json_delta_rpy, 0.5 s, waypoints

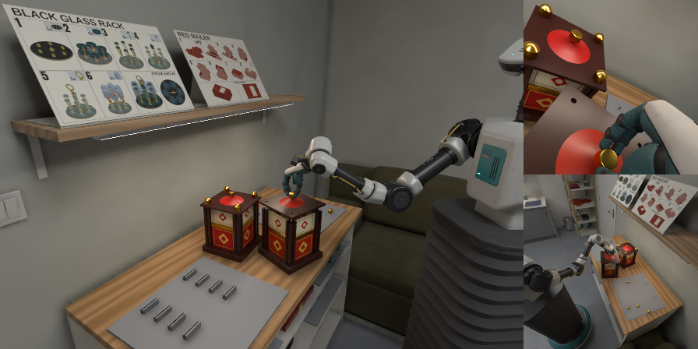R 610 -253 283, 1 -1 -100, 58 -82 2, 17, tips 15 33 123, 23 65 125, 6 66 125, -10 43 56, -22 42 51. Base. Camera 790 782 724, -5 -94 -33, -100 6 0

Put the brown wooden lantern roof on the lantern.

{"arm": {"position": {"x": -1.2, "y": -1.0, "z": -6.9}, "rotation": {"roll": -0.5, "pitch": -0.3, "yaw": -1.2}, "grip": 0.03, "thumb": {"thumb_x": 1.4, "thumb_y": 19.0, "thumb_z": -7.0}, "index": {"index_x": -1.7, "index_y": -11.0, "index_z": -3.2}, "middle": {"middle_x": -0.2, "middle_y": -9.3, "middle_z": -3.9}, "ring": {"ring_x": -0.4, "ring_y": 0.5, "ring_z": 0.4}, "little": {"little_x": 0.6, "little_y": 0.1, "little_z": 0.9}}}
